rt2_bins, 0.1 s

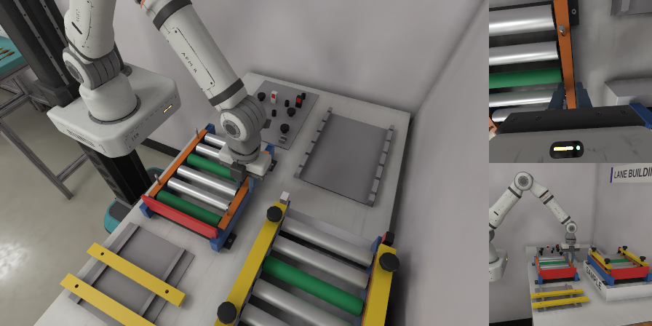R 583 -50 924, 0 0 -100, 100 7 0, 24. Base. Camera 797 -386 1501, -34 53 -78, 86 51 -3

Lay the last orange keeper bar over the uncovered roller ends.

0 128 128 128 128 128 128 181 128 128 128
